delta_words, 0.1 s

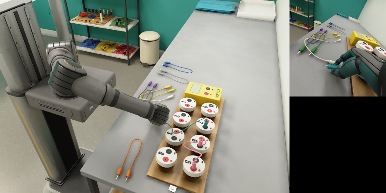R 38 697 695, -33 91 26, 63 0 78, 1, tips 12 28 104, 16 48 105, 5 36 54. Base. Camera 730, -1 63 78, 100 1 0

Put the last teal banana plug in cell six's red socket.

R right 1 up 6 tipright 1 close 1t502514495i501486494m500501499
